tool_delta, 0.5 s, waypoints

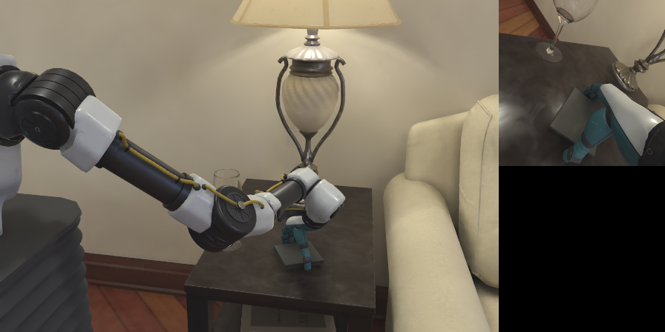R 119 663 1143, -1 100 2, -32 -2 95, 96, tips 15 -20 118, 21 114 119, 4 115 121, -13 115 117, -28 112 96. Camera 671, 0 35 94, 100 0 0

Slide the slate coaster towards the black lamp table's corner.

R500501498500500500498t500513506i500485506m500487505r500488505l501488508
